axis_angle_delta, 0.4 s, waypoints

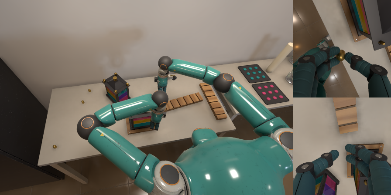R 539 55 166, 0 1 -100, -100 8 0, 12, tips 0 -15 145, 12 14 146, -12 14 146. L 327 155 169, 0 1 -100, 86 -51 -1, 8, tips 0 13 145, 12 -12 146, -12 -12 146. Base. Camera -37 334 953, 56 -19 -80, -28 -96 3

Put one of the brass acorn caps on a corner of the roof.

right position: 0.0 0.0 -0.1; gripper: 1.2; thumb: 0.0 0.0 0.0; index: 0.0 0.0 0.0; middle: 0.0 0.0 0.0
left position: 6.2 -1.9 2.9; rotation: -0.79 0.61 -0.02 0.2; gripper: 0.0; thumb: 0.0 -0.9 -0.4; index: 0.0 0.8 -0.3; middle: 0.0 0.7 -0.3
base: 0.0 0.0 0.0
